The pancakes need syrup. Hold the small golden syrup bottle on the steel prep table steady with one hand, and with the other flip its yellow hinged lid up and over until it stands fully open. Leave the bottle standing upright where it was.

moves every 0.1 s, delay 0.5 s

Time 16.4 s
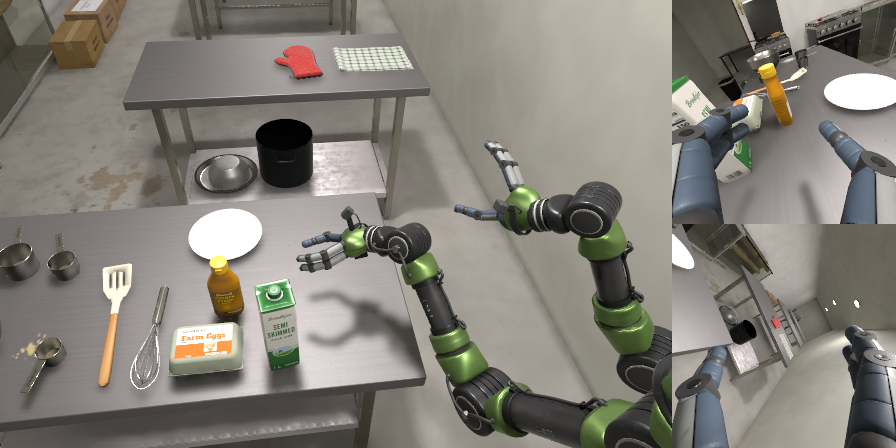C544 R573648438446504584532408525126t500425646i512574647m488574647e654696364 L486695428404526488497531595077t500548645i512454646m488454646e579719354

R451491484 L463505491510494500500
R453491484501500500500 L464505490
R461493486 L470504491
R477495491 L481503494
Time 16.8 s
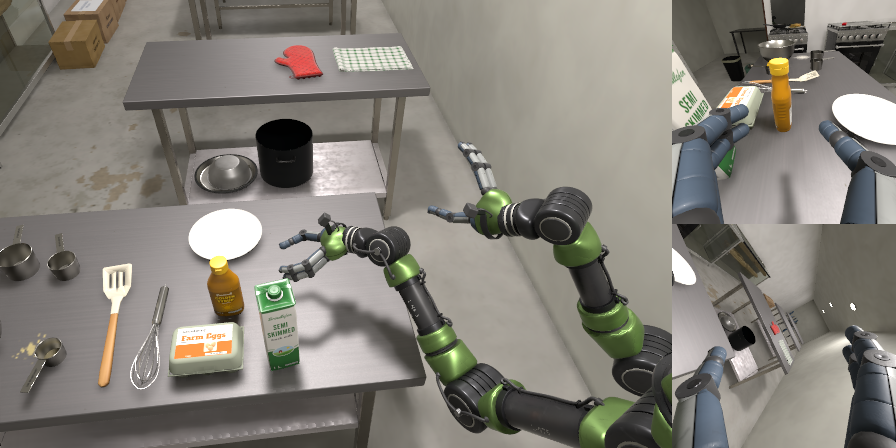C544 R560646434447502585533409523126t500425646i512574647m488574647e649691361 L476697426406529481484511598077t500548645i512454646m488454646e576717355

R491497495
hold
L502498500
hold
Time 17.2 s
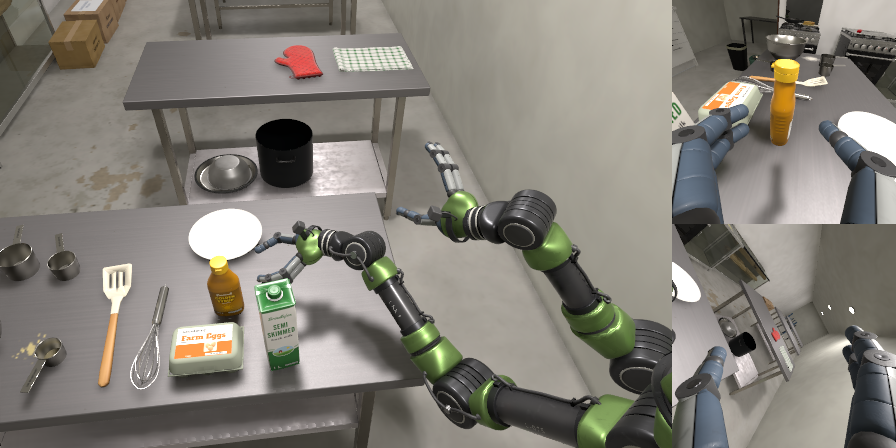C544 R541643429447500584534408522126t500425646i512574647m488574647e639679356 L461699423408532478476500597077t500548645i512454646m488454646e568713356

hold
hold
L502498499
L502497498
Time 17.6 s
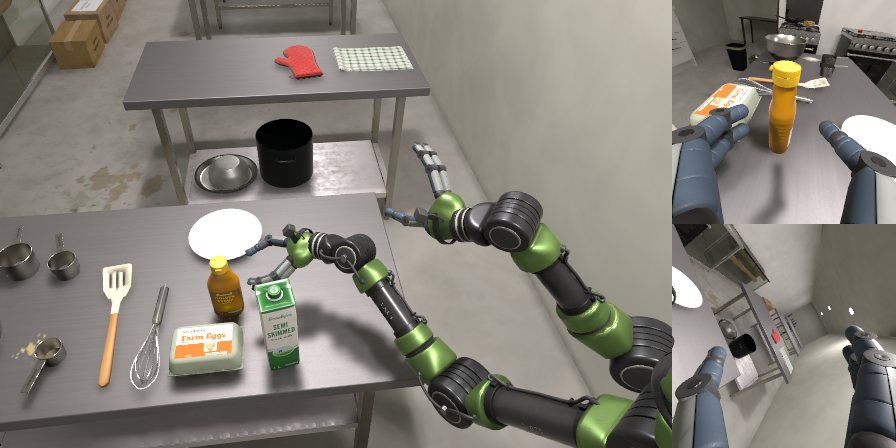C544 R539642428446500584534408522126t500425646i512574647m488574647e638677356 L459700422408532478477500597077t500548645i512454646m488454646e567712355

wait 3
L493503497500500501500t500496500i500504500m500504500
L484508495t500495500i500505500m500505500
L475512492t500495500i500505500m500505500
L472512491500500501500
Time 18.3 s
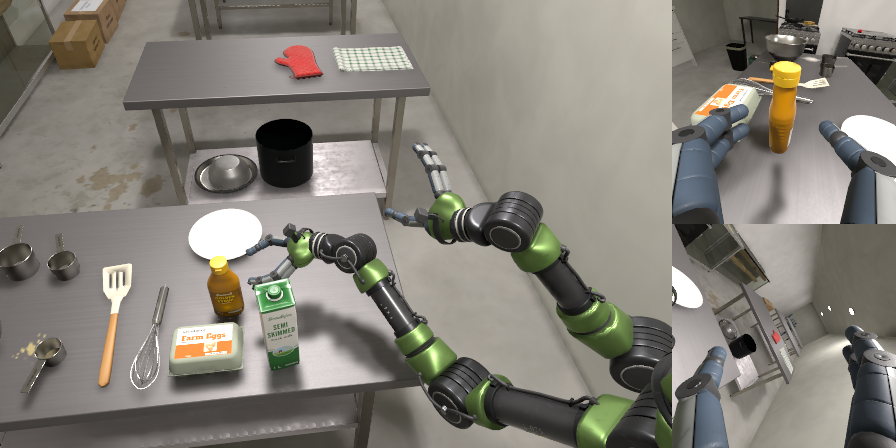C544 R538642428446500584533408522126t500425646i512574647m488574647e638677356 L459699422408532478477500597077t500548645i512454646m488454646e567712355

L472511492t500490499i500507500m500507500
L475509493t500497500i500503500m500503500
L480507494t500501500i500499500m500499500
L485504494i500498500m500498500
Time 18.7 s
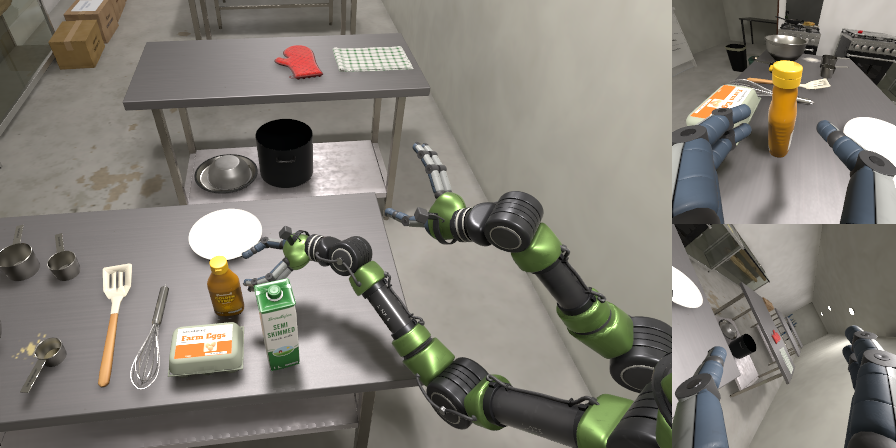C544 R538642428446500584533408522126t500425646i512574647m488574647e638677356 L454702421408531478477500597069t500544645i512457646m488457646e565711355

L491501496t500503500i500498500m500498500
hold
hold
Lt500496500i500504500m500504500
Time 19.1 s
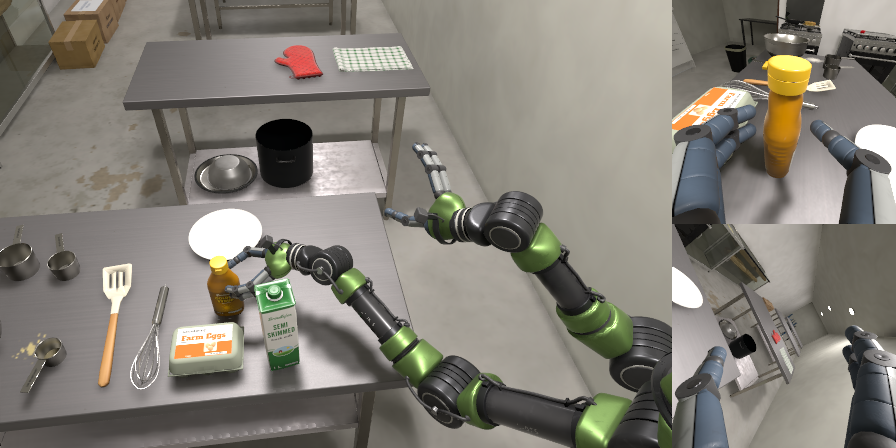C544 R538642428446500584533408522126t500425646i512574647m488574647e638677356 L445706419407530478477500597061t500539645i512461646m488461646e561708354

Lt500495500i500505500m500505500
Lt500495500i500505500m500505500
Lt500495500i500505500m500505500
Lt500495500i500505500m500505500
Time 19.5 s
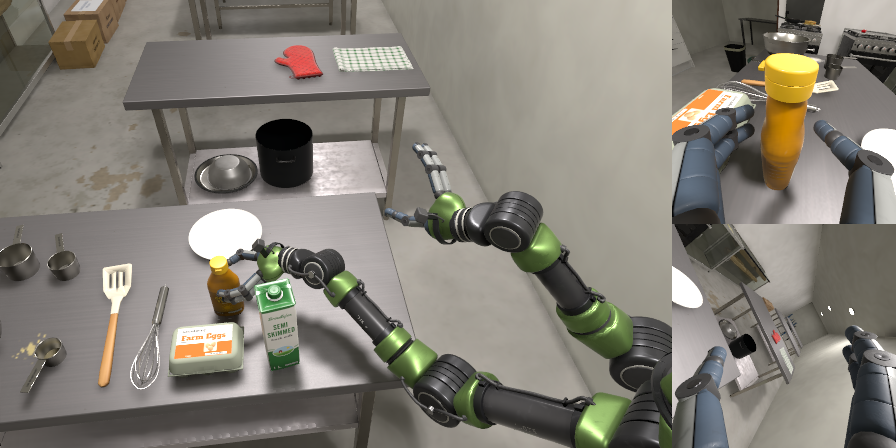C544 R538642428446500584533408522126t500425646i512574647m488574647e638677356 L442707418407530478477500597065t500542645i512460646m488460646e559707354

Lt500495500i500505500m500505500
Lt500495500i500505500m500505500
Lt500495500i500505500m500505500
Lt500495500i500505500m500505500
Lt500495500i500505500m500505500
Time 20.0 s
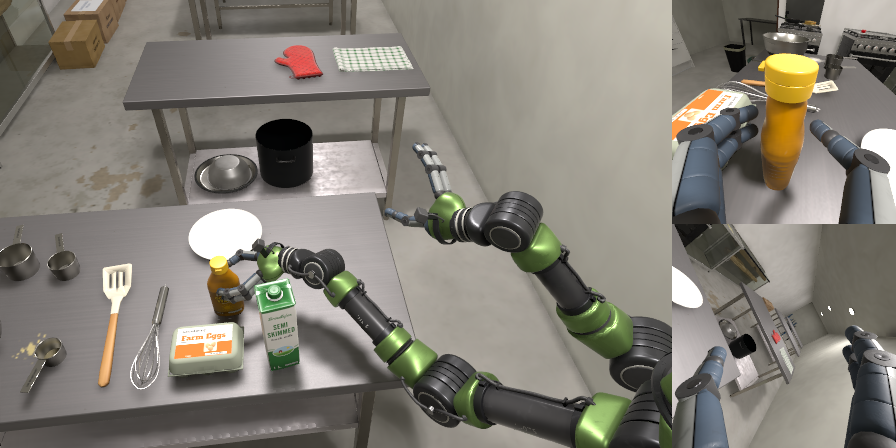C544 R538642428446500584533408522126t500425646i512574647m488574647e638677356 L442707418407530478477500597055t500537645i512464646m488464647e559707354

Lt500501500i500505500m500499500
Lt500499500i500501500m500501500
Lt500488497i500508498m500510498
Lt500476492i500516495m500519495
